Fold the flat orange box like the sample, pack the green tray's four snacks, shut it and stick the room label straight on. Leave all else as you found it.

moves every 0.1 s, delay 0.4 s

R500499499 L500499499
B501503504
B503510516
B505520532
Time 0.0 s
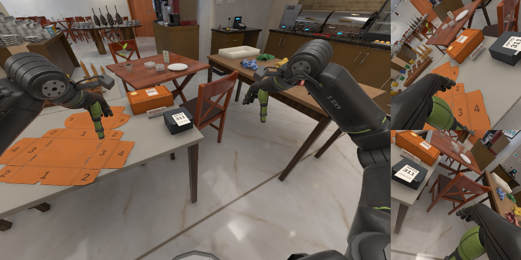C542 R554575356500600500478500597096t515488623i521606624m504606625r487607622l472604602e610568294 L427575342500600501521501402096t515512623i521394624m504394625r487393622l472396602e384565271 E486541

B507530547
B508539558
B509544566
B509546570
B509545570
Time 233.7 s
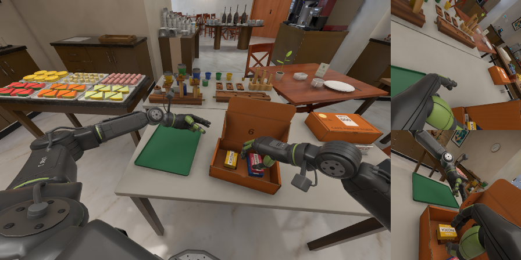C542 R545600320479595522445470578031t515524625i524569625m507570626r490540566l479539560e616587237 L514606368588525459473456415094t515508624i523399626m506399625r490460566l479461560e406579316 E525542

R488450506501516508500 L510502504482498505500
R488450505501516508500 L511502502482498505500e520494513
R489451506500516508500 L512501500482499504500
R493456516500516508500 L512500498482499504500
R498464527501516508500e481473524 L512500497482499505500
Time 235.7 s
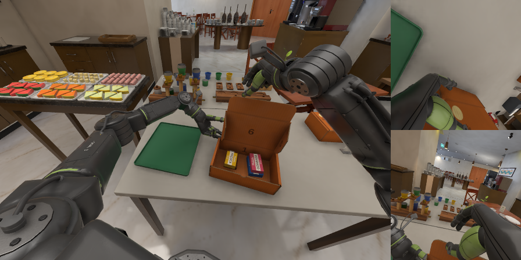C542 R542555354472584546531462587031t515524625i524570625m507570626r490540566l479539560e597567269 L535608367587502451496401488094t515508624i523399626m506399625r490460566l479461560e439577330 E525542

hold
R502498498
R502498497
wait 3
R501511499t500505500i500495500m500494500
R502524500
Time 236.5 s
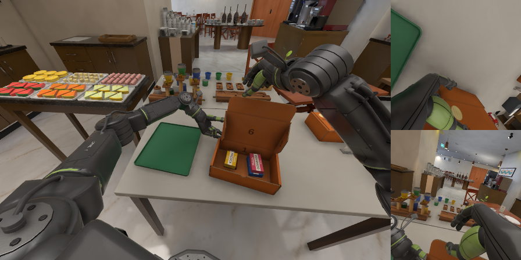C542 R542555354472584546531462587031t515524625i524570625m507570626r490540566l479539560e597567269 L535608367587502451496401487094t515508624i523399626m506399625r490460566l479461560e439577330 E525542

R503530501501501500500t500504499i500499500m500498499
R502527501t501515496i499494498m499493497r500500498l500500498e504516493
R501517500t500501500i500499500m500499500r499500500l499500500e503509495
Rm500500501r500500501
Rl500500501
Rt500502500i500496500m500495500
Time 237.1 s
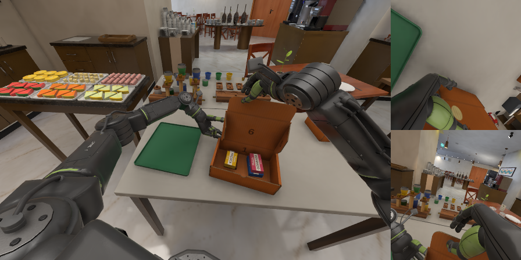C542 R543565354472584547532462587022t515529624i524566625m507566625r490540566l479539560e599574266 L535608367587503451496401487094t515508624i523399626m506399625r490460566l479461560e439577330 E525542

Rt500504500m500495500
Rt500505500i500495500m500494500
Rt500504500i500496500m500495500
Rt500504500i500496500m500495500
Rt500504500i500495500m500494500
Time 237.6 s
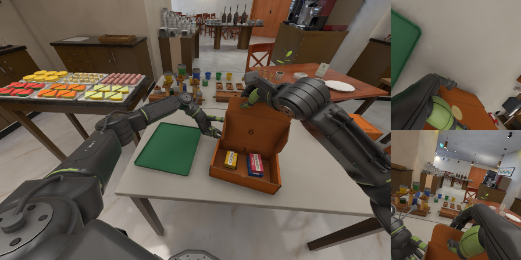C542 R543568355473584547532461587016t515531624i524562625m506562625r490540566l479539560e599575266 L535608367587502451496401487094t515508624i523399626m506399625r490460566l479461560e439577331 E525542

Rt500504500i500495500m500494500
Rt500504500i500495500
Rt500506498i499497499m500497498
Rt502520491i498490495m499491494r500500498l500500498
Rt504533482i496484491m498484489r500500497l501500497
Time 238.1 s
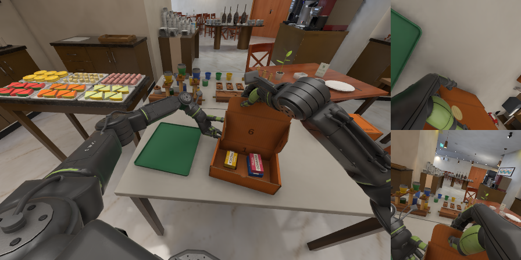C542 R543568355473584547532462587003t515537624i524556626m506554626r490540566l479539560e599575266 L535608367587502451496401487094t515508624i523399626m506399625r490460566l479461560e439577331 E525542

Rt504533482i496484492
Ri496484492r500500497l501501497
Rt505533482i497483492m498483490r500500497
Ri499482492l500500498
Rt505532482m498483489r500500497l500500498
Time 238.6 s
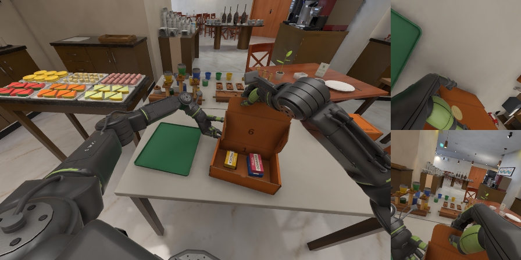C542 R543568355473584547532462587000t516540623i523554625m506551625r490540564l479539557e599575266 L535608367587502451496401487094t515508624i523399626m506399625r490460566l479461560e439577330 E525542

R500499496501500500500
R497499488505500498500t501530484i494486493m498485491r500501497l500501498
R494501480509500497500t500534481i492486493m498485490l500501498
R493502475510500497500
R493502475510500497500t500527487i495487494m498487492r499501498l500501498
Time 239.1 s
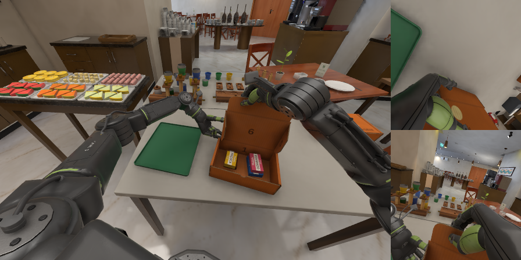C542 R543568354472584547532462587000t518540623i528553625m507551625r491540560l479540554e599575265 L535608367587503451496401487094t515508624i523399626m506399625r490460566l479461560e439577330 E525542

R495501481511500496500t500522490i496489495m499488493
R497502488511500496500
R498502491511500497500t499523489r500502499
R498503492511500496500
R498503493511500496500e503511491
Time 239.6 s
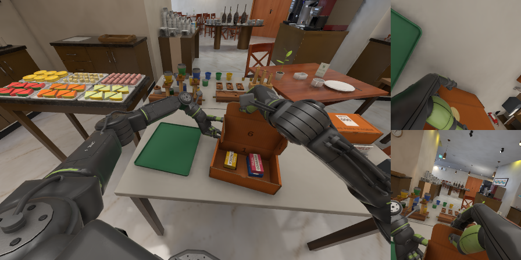C542 R539569345477577560529447579000t517541623i524554625m507552625r490541557l478541551e602582260 L535608367587503451496401487094t515508624i523399626m506399625r490460566l479461560e439577330 E525542

R498504493511500496500t499524489i497486494
R498504494511500496500t499527486i497484492m496485491
R499505495511500496500t500530484i497482492m496483490
R499506495511500496500t500531483i497481491m496483489
R499507495511500496500i494482491
